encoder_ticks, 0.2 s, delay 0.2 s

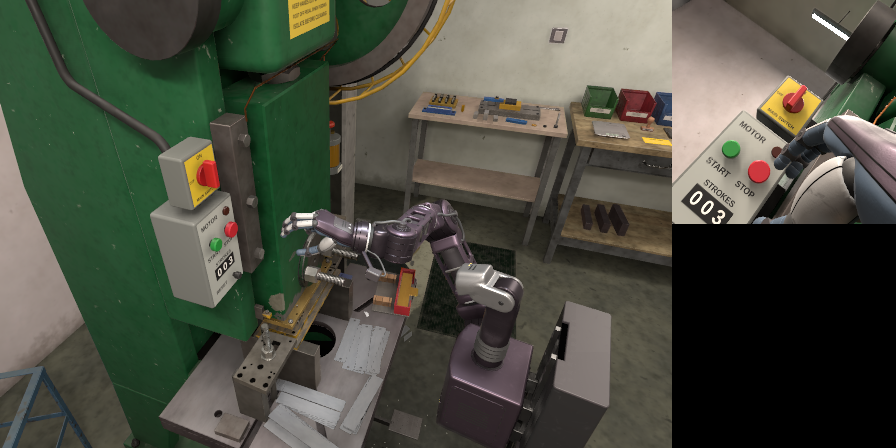R joints 143 11 -80 90 53 -68 76, 441 136 1357, 81 33 -49, 46 19 87, 41, tips 12 13 104, 20 67 105, 6 68 105, -9 34 56, -18 32 50. Torso joints 509. Base. Camera 49 690 1866, 39 -72 -57, -88 -47 0
3679,2178,1141,3072,2646,1271,2917,41,12,13,104,20,67,105,6,68,105,-9,34,56,-18,32,50,509,0,0,2048

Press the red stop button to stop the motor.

3705,2201,1142,3097,2701,1258,2909,40,13,14,104,20,66,105,6,66,105,-9,34,55,-18,32,50,508,0,0,2048
